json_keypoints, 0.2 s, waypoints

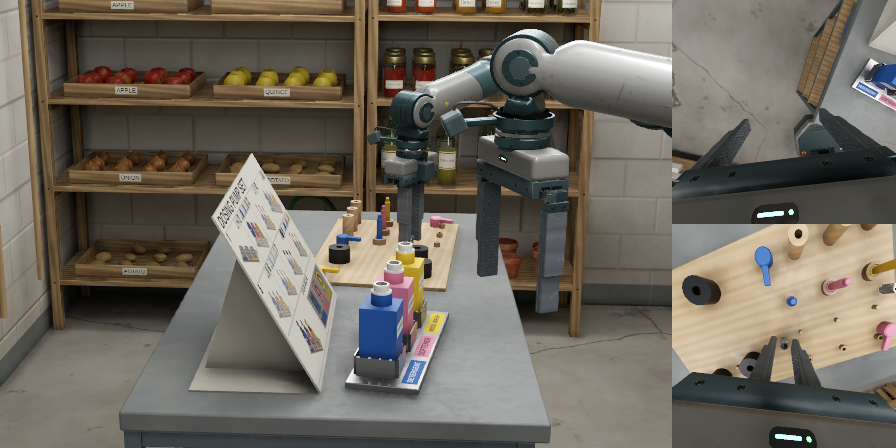R 398 -579 38, 0 0 -100, -85 -53 0, 27. L 674 310 254, 0 0 -100, 0 -100 0, 128. Base. Camera 1323 1401 679, -35 -90 -27, -93 36 0
{"right": {"points": [397.6, -579.2, 157.8, 417.9, -566.6, 37.9, 378.0, -591.5, 37.7]}, "left": {"points": [674.7, 309.7, 374.5, 674.4, 235.8, 254.4, 674.4, 383.8, 254.5]}, "base": [0.0, 0.0, 0.000]}

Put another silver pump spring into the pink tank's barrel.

{"right": {"points": [397.8, -579.3, 158.5, 406.6, -573.8, 38.5, 389.6, -584.4, 38.4]}, "left": {"points": [674.9, 309.9, 374.4, 674.6, 235.9, 254.4, 674.5, 383.9, 254.4]}, "base": [0.0, 0.2, 0.001]}
